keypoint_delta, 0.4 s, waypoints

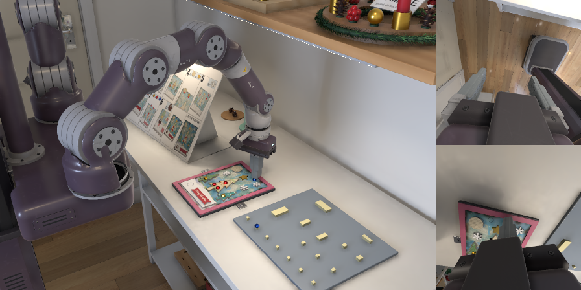R 94 687 1074, -1 100 0, 82 1 -57, 0. L -519 594 1325, 0 100 -1, 49 -1 -87, 94. Base. Camera 1495, -1 48 88, 100 3 0

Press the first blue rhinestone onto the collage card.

R500505499 L500500500 B500500500
